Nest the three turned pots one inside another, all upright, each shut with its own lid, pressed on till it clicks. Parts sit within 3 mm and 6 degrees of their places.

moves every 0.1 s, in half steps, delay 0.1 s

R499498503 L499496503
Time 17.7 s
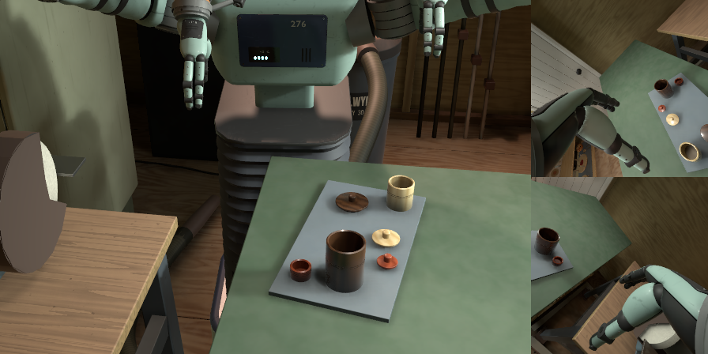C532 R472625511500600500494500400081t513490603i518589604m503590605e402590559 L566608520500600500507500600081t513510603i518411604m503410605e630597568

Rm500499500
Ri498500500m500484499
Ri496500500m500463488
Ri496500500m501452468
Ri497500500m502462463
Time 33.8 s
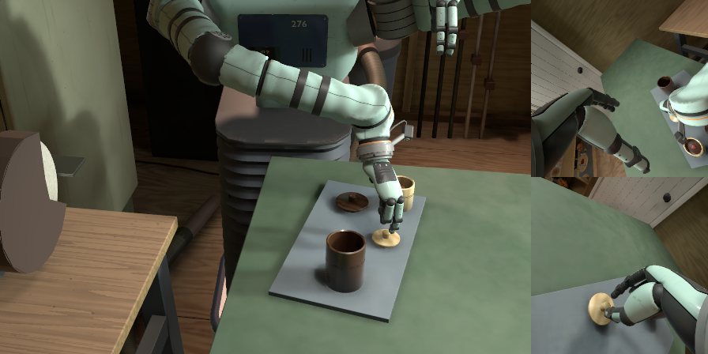C532 R552685495500600500520500402008t512525605i517554606m506537554e477622537 L571608520500600500507500600081t513510603i518411604m503410605e632597573

R498510504i498501500
R497504502
hold
hold
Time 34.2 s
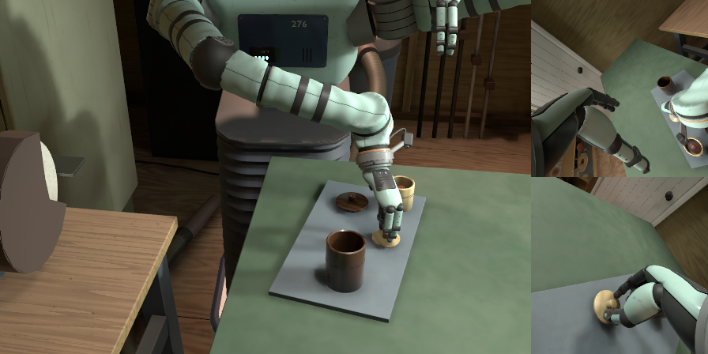C532 R552688495500600500519500402012t512523605i513557606m506537562e477624537 L571608520500600500507500600081t513510603i518411604m503410605e632597573

Rt501504500i500496500
Rt500506500i500493500
Rt500506500
Rt500506500i500493500
Rt500504500
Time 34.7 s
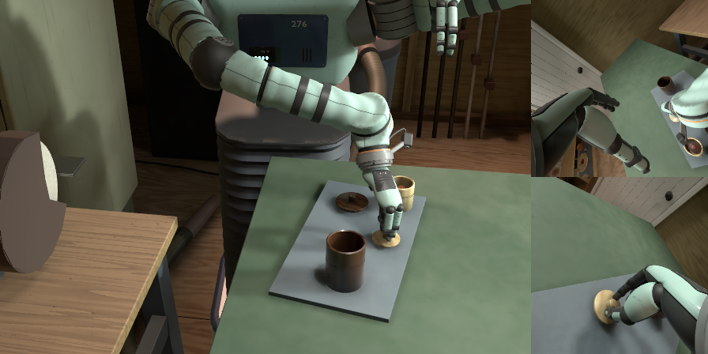C532 R552688495500600500520500402005t513527605i513552606m506537562e477624537 L571608520500600500507500600081t513510603i518411604m503410605e632597573

Rt501504498i501494498
Rt501508497i502490496m500500497
Rt501510497i502490496
Rt501511497i502490497
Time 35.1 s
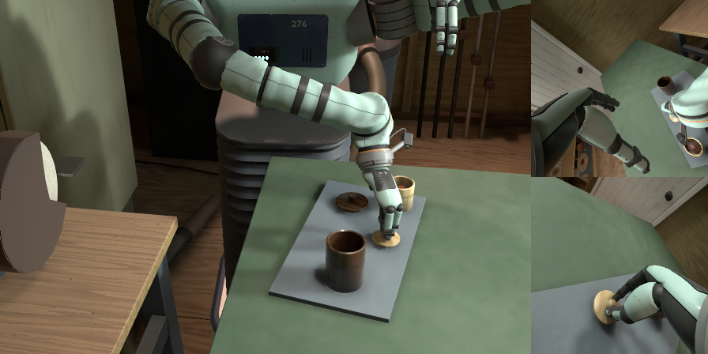C532 R552688495500600500520500402003t513527605i513550606m506537562e477624537 L571608520500600500507500600081t513510603i518411604m503410605e632597573

R499498503m500500497e496528501
Re491548501
Ri501489496m500500497e492548503
R499482510
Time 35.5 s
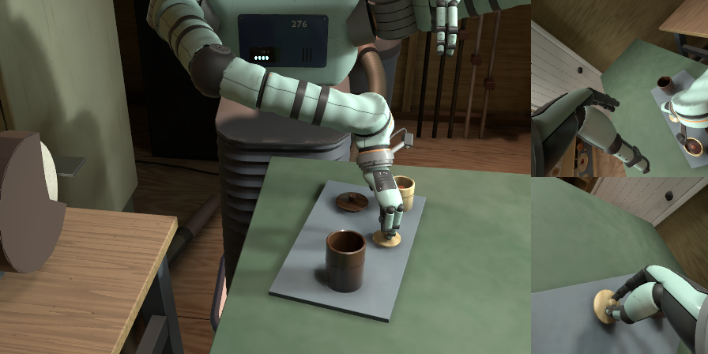C532 R552688495500600500520500402003t513528605i514550606m506537558e476629537 L571608520500600500507500600081t513510603i518411604m503410605e632597573

R504462521m500500497
R511448538e506452498
R517440556e511442502
R522436567i502490497m500500498
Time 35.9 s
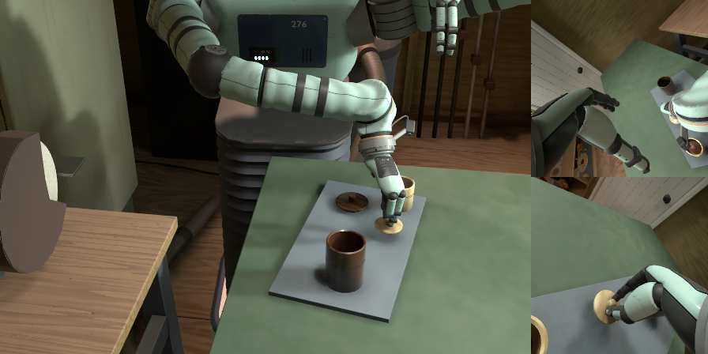C532 R554682500500600500520500402003t513528605i513549606m506537555e476626536 L571608520500600500507500600081t513510603i518411604m503410605e632597573

R526436572
R524446573
R522454569
R517470556
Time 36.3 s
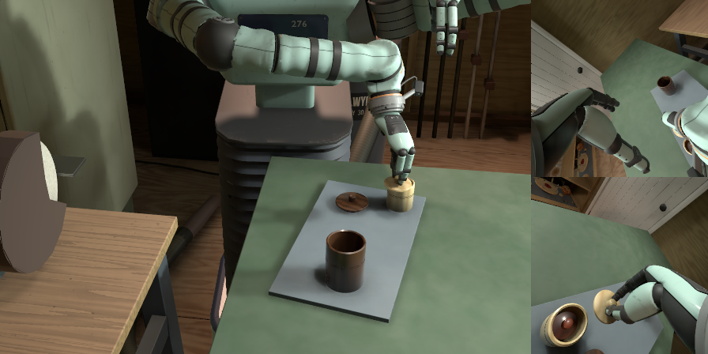C532 R559669514500600499520499402003t513528605i514549606m506537553e480614538 L571608520500600500507500600081t513510603i518411604m503410605e632597573

R513490542e517506508
R508500526e511520502
Re503510501
L497496502
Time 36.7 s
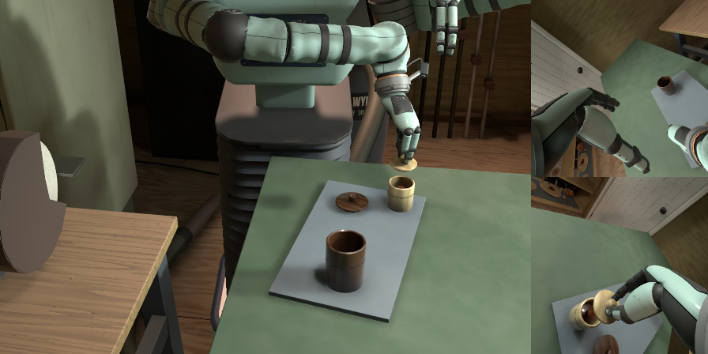C532 R563666523500600500519500402003t513528605i514549606m506537553e483613540 L571608520500600500507500600081t513510603i518411604m503410605e632597573

hold
hold
R498506501
R498518501e501500502
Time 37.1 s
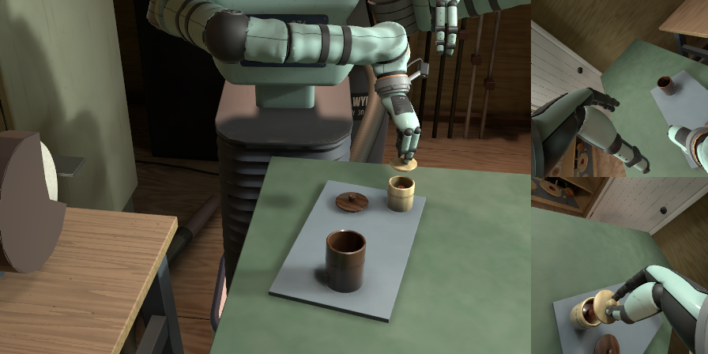C532 R563667523500600500519500402003t513528605i514549606m506537553e483613540 L571608520500600500507500600081t513510603i518411604m503410605e632597573

R498526501e504504502
R498528501e503514501
R498524501
R498518501
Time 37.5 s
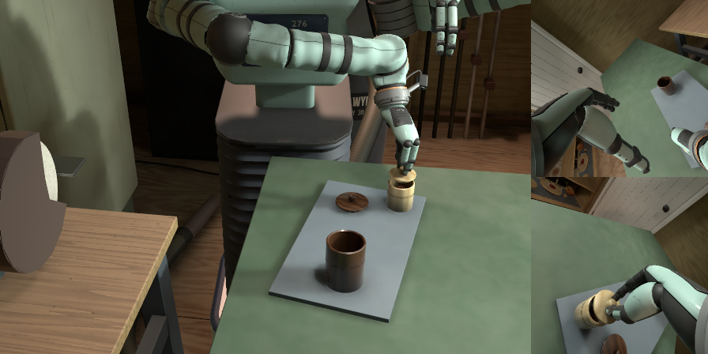C532 R563673523500600500520500402003t513528605i514549606m506537553e484614540 L571608520500600500507500600081t513510603i518411604m503410605e632597573

R497516502
R497512502
R499510503e501502502
R499508503
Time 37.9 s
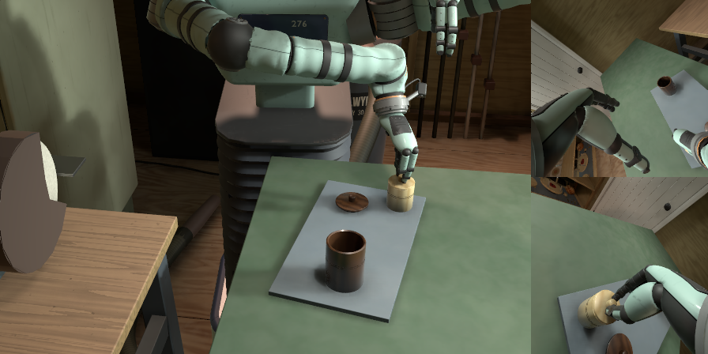C532 R563677523500600500520500402003t513528605i514549606m506537553e484617540 L571608520500600500507500600081t513510603i518411604m503410605e632597573

R497508502
R498510501
R498510501
hold
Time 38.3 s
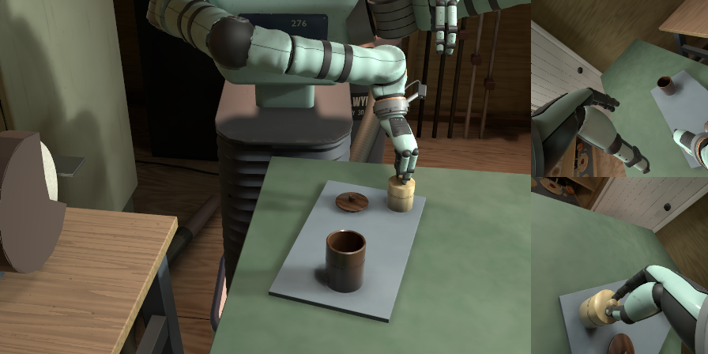C532 R563677523500600500519500402003t513528605i514549606m506537553e485616541 L571608520500600500507500600081t513510603i518411604m503410605e632597573

hold
R498492501
R496476498e496476501
R483458478e483462497
R469446456
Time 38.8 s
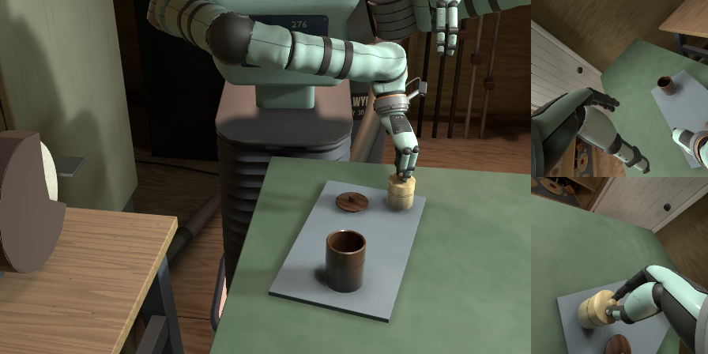C532 R562675522500600500520500402003t513528605i514549606m506537553e485614541 L571608519500600500507500600081t513510603i518411604m503410605e632597572

R459446438
R452452426
R450456420
R452460419
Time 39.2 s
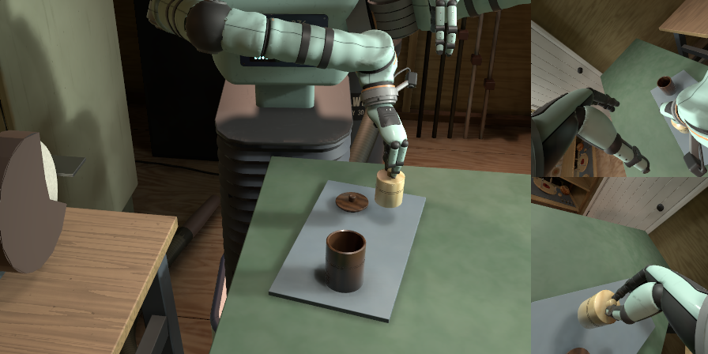C532 R553664507500600500520500402003t513528605i514549606m506537553e476607538 L571608520500600500507500600081t513510603i518411604m503410605e632597573

R451462418
R449462419
R449464419499500498500t503511497m500501499e468510492
R449468419
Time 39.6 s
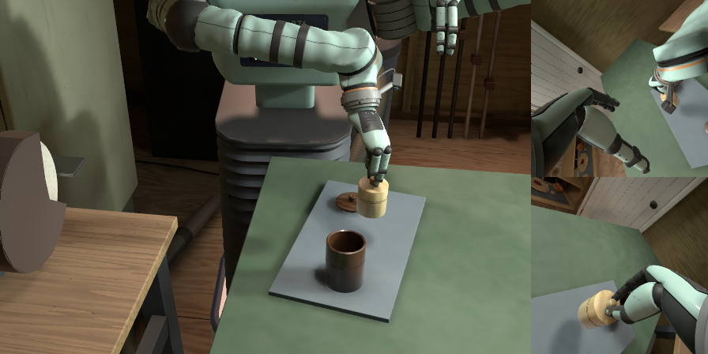C532 R542656489500600500520500402003t513528605i514549606m506537553e467605536 L571608520500600500507500600081t513510603i518411604m503410605e632597573

R451476422
R458482432
R467492450
R476500468t500510497
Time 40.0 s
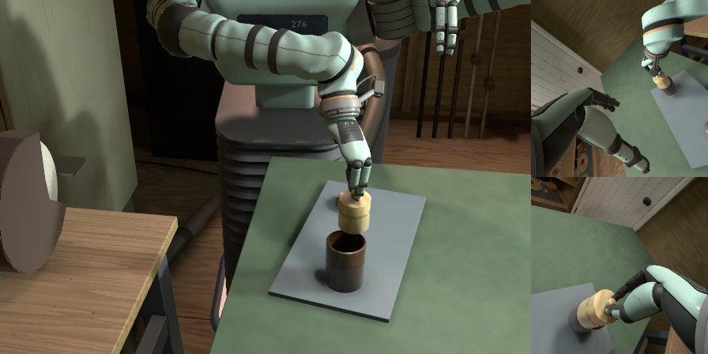C532 R533652472500600501520501402003t515528605i514549606m506538552e464607535 L571608520500600500507500600081t513510603i518411604m503410605e632597573

R485502484
hold
hold
hold
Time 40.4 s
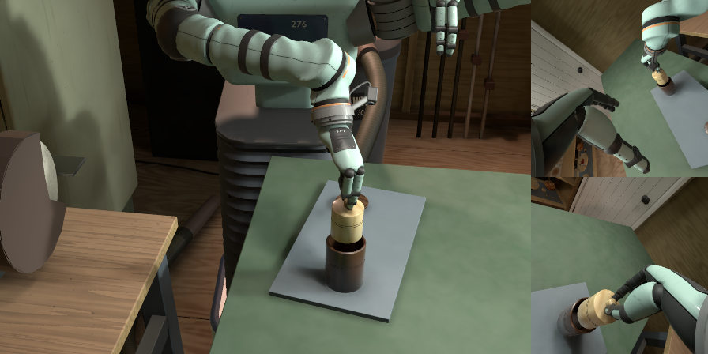C532 R530653468500600500520500402003t514528605i514549606m506538552e463609534 L571608520500600500507500600081t513510603i518411604m503410605e632597573

hold
R499506503
R501518504497500499500
R498528504
R497534502
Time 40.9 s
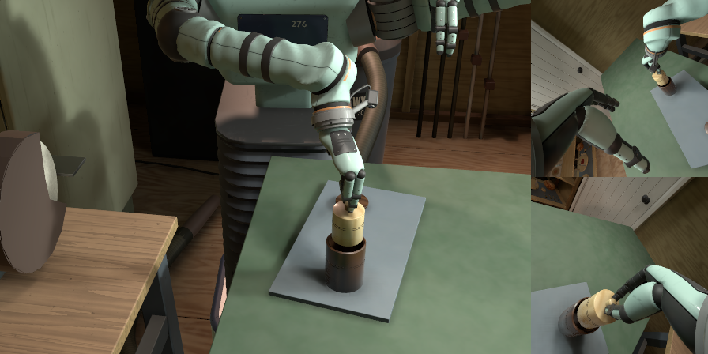C532 R531655469500600499520499402003t514528605i514549606m506538552e463610534 L571608520500600500507500600081t513510603i518411604m503410605e632597573

R498544504
R498550504
R498550504
R499544503
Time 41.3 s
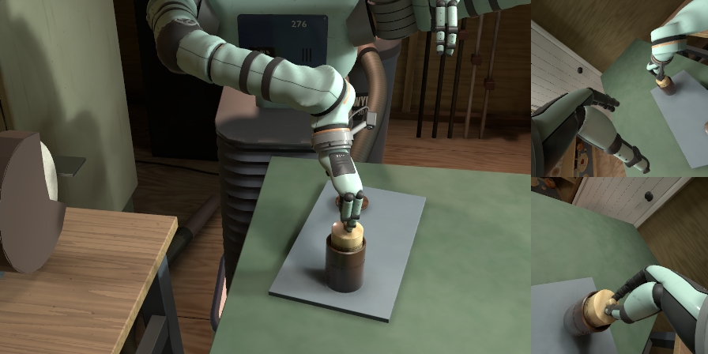C532 R531665469500600499520499402003t514528605i514549606m506538552e463615533 L571608520500600500507500600081t513510603i518411604m503410605e632597573

R501534504
R499522506
R498512504
R498504501
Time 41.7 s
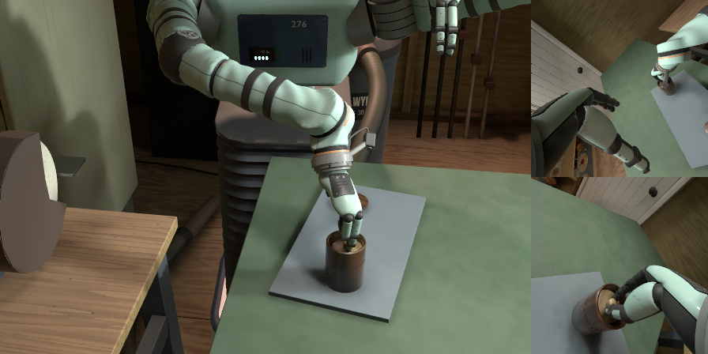C532 R531674469500600499520499402003t514528605i514549606m506538552e463620533 L571608520500600500507500600081t513510603i518411604m503410605e632597573

hold
R498496504t499510497
hold
hold
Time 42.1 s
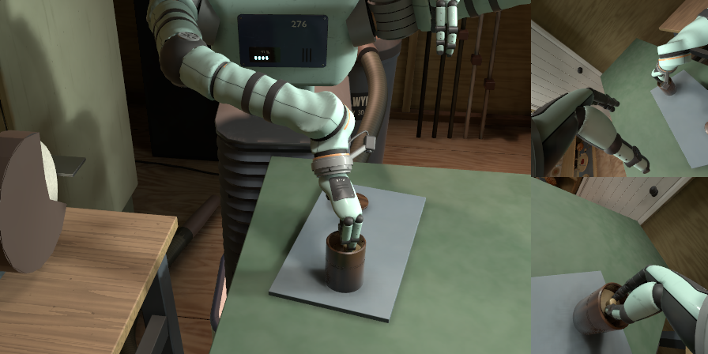C532 R531675469500600499520499402003t514528605i514549606m506538552e464620533 L571608520500600500507500600081t513510603i518411604m503410605e632597573

Rt499497500i500501500
Ri500502500
Rt500498499
Rt501499499i500502500
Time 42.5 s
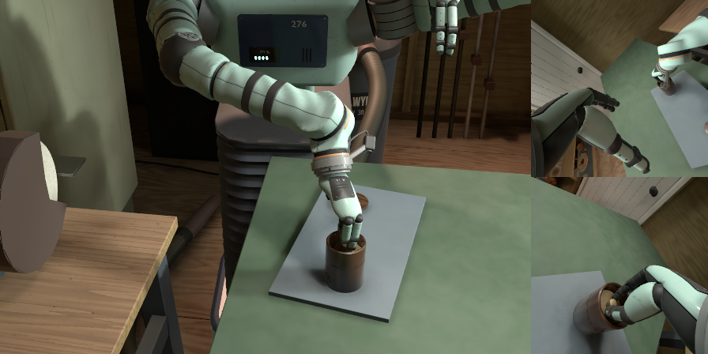C532 R531675469500600499520499402006t513526605i514551606m506538552e464620533 L571608520500600500507500600081t513510603i518411604m503410605e632597573

Rt500498499i499500500
Rt499498500i500499500
hold
Rt499500501i501500500
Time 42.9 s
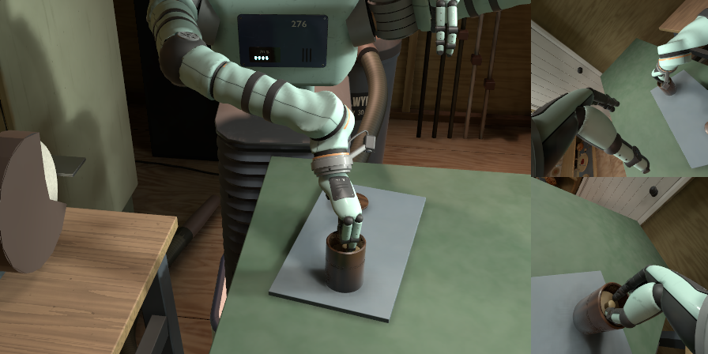C532 R531675469500600499520499402008t512524604i514551606m506538552e464620533 L571608520500600500507500600081t513510603i518411604m503410605e632597573

Rt499501500i501502500
hold
Ri501502500
Rt500501500i501502500
R497492502i501502500
R497468502i501502500
R498446508i501501500
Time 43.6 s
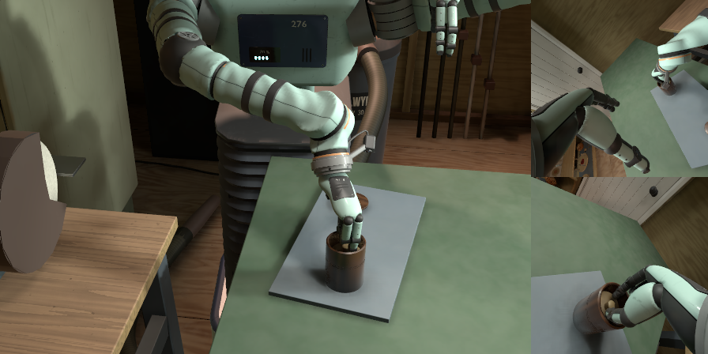C532 R531674469500600499520499402008t511525604i515554606m506538552e463620533 L571608520500600500507500600081t513510603i518411604m503410605e632597573

R505456540i501500500e487476499
R510480573e477482498
R513500592i501499499e477488498
R513514604
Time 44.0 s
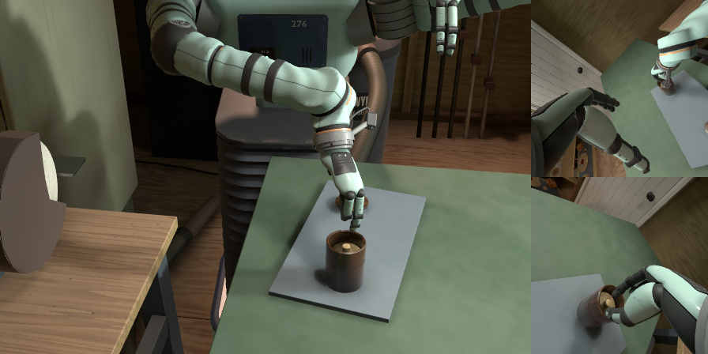C532 R532667477500600498520498402008t512525604i516555606m506538552e460614533 L571608520500600500507500600081t513510603i518411604m503410605e632597573

R515524607
R515528607503500501500
R515530607
R514534605
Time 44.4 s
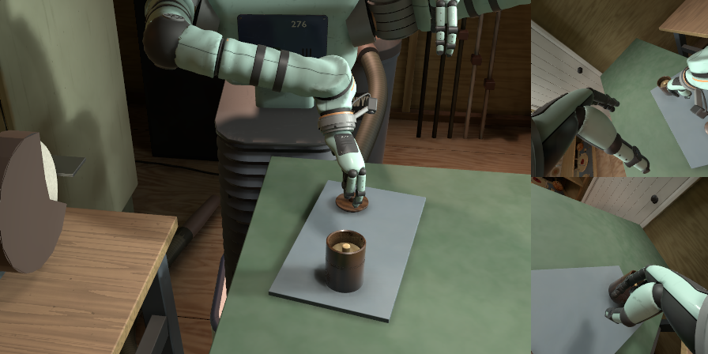C532 R536672499501600498520498402008t512525604i517554605m506538552e458612533 L571608520500600500507500600081t513510603i518411604m503410605e632597573

R513536597503500501500e532496505
R512536583e535498506
R509532561e533498507
R505526540e526494507
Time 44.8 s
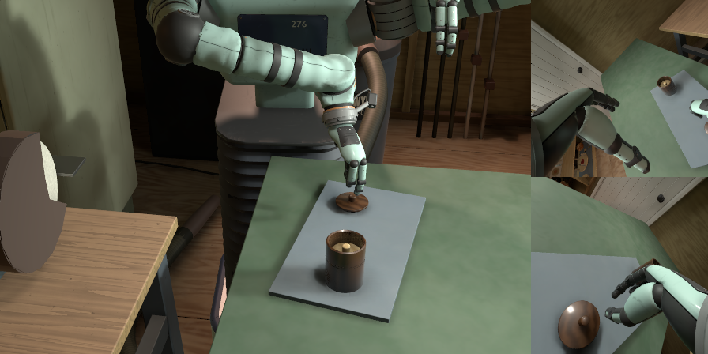C532 R539680519501600499520499402008t512525604i517554605m506538552e464611534 L571608520500600500507500600081t513510603i518411604m503410605e632597573

R500514522e515496505
hold
hold
hold
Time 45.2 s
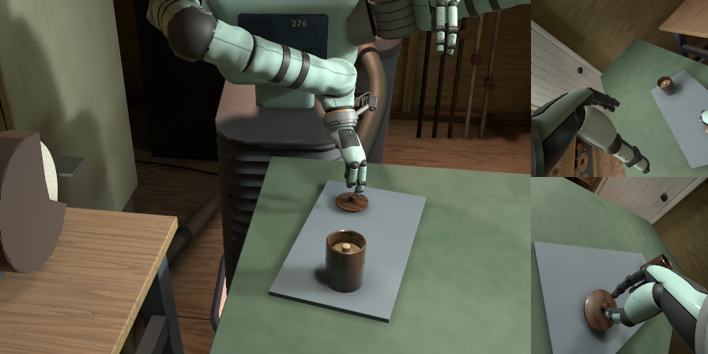C532 R540684525500600500520499402008t512525604i517554605m506538552e468609535 L571608520500600500507500600081t513510603i518411604m503410605e632597573

R498508501t501497500i497502500m500499507
R499518503i495503500
R499518503t501497500i496503500
R498512501m499500505
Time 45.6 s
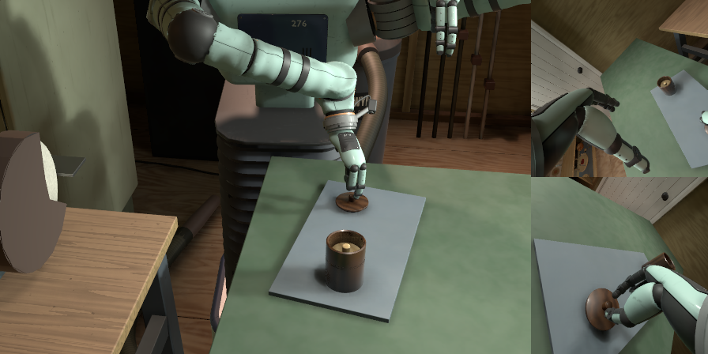C532 R540686525500600500520500402010t512524604i515555605m506537557e468611535 L571608520500600500507500600081t513510603i518411604m503410605e632597573

R498506501m499500502
R498500501500500500500m500500502
Rm500500501
hold
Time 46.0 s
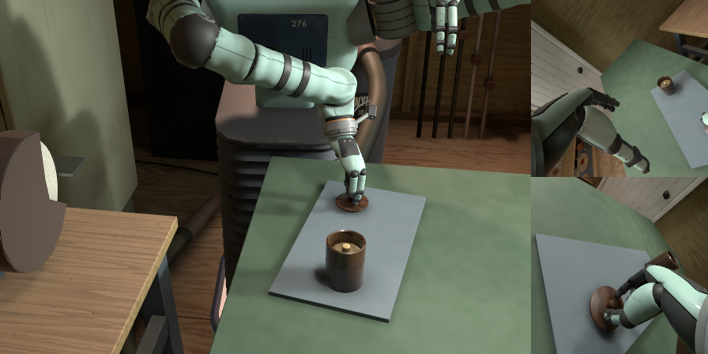C532 R540688524500600500520500402012t512522604i513557605m505537561e469612535 L571608520500600500507500600081t513510603i518411604m503410605e632597573

Rt500503500i500498500m500500501
Rt500505500i500496500
Ri500496500
Rt500504500i500496500
Rt500504500i500496500
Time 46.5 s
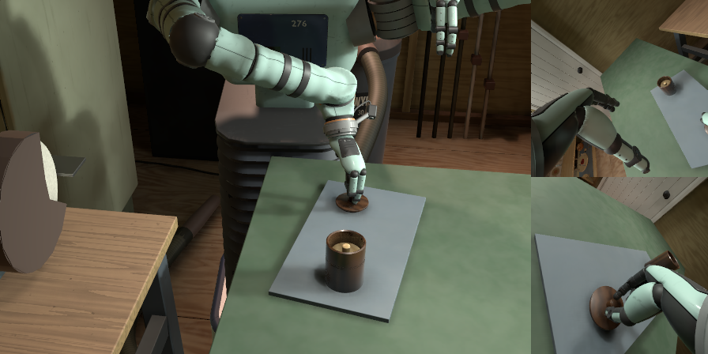C532 R540688524500600500520500402006t513526604i513554605m505537562e469612535 L571608520500600500507500600081t513510603i518411604m503410605e632597573

Rt500504500i500496500
Rt500501500
Rt501503499i501496499
Rt501507497i501492497m500500498
Rt501509497m500500497
R498494501t500510497i501491497
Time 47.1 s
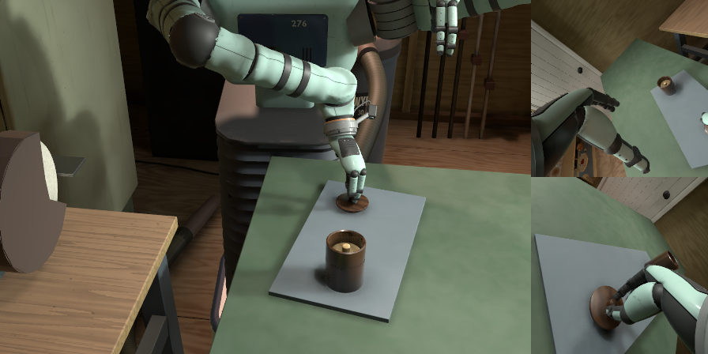C532 R540688524500600500520500402003t513528604i513551605m505537562e469612535 L571608520500600500507500600081t513510603i518411604m503410605e632597573

R496476491i501492498m500500497
R494456473t500508498i501493498
R490446452t501504499i501495499m500500497
R485444431t501503499i501496499
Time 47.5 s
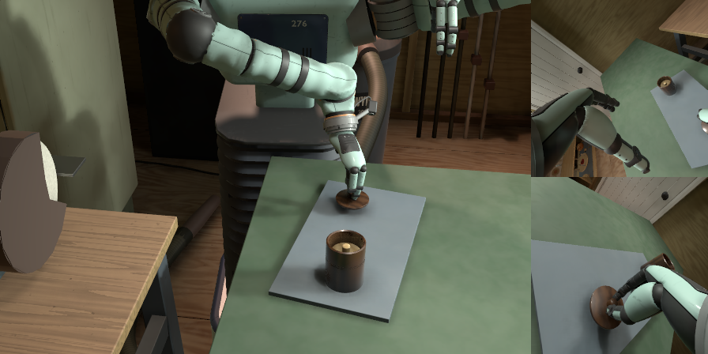C532 R540684521500600500520500402002t512529604i513551605m505537558e467610535 L571608520500600500507500600081t513510603i518411604m503410605e632597573

R485446419
R484448414e476496497
R482452411e481502496
R481454409e489502498
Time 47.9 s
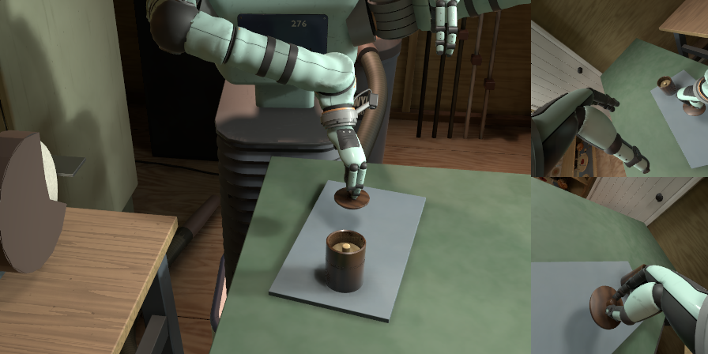C532 R537672504500600500520500402003t513528604i513551606m506537556e460606534 L571608520500600500507500600081t513510603i518411604m503410605e632597573

R484456410e499508498
R484460410t500506499i500495498e509510499
R483470416i501494498
R485476423t501507498i501493498m500500499
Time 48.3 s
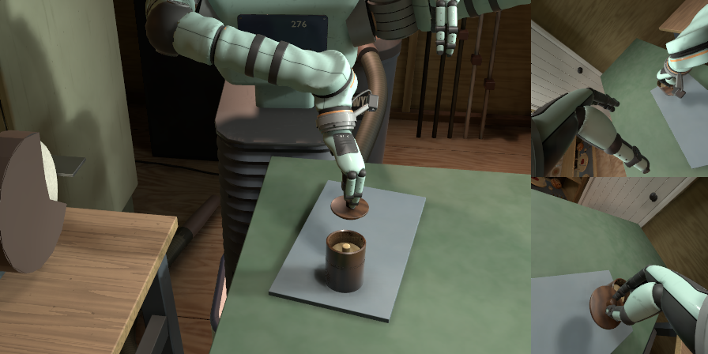C532 R533664483500600501520501402003t513528604i513551605m506537556e460606534 L571608520500600500507500600081t513510603i518411604m503410605e632597573

R489488440t501508498i501492498m500500498
R492500462t501509497i501491497
R493502483m500500498
R498500497t501507498i501493498m500501498
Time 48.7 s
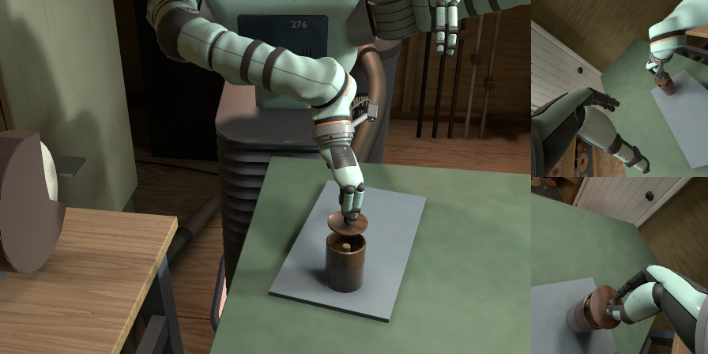C532 R531661469500600501520501402002t513529604i513551605m506537555e464609534 L571608520500600500507500600081t513510603i518411604m503410605e632597573

Rt501505499i501496499m500500499
Rt500504499i500497499m500500501
R498498504m500499503
R498510504
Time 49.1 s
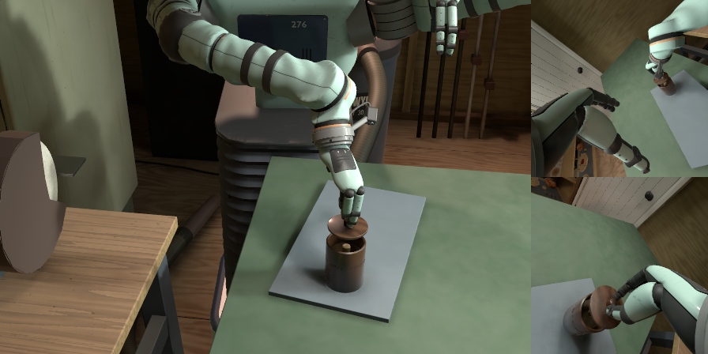C532 R531662469500600500520500402003t513528604i513551605m506537554e464610534 L571608520500600500507500600081t513510603i518411604m503410605e632597573

R498522504m500500502
R498524504
R498520504
R498516504
